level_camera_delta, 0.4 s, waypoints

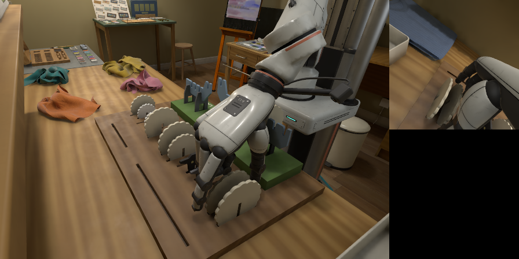R 76 336 336, 2 100 -3, -85 0 -53, 84, tips 21 -5 177, 21 138 178, 9 62 105, -14 57 94, -30 56 85. Camera 405, 1 52 85, 100 -3 0

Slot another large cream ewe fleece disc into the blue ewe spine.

R500500500500500500470t500511500i500489500m500500500r500500499l500500500
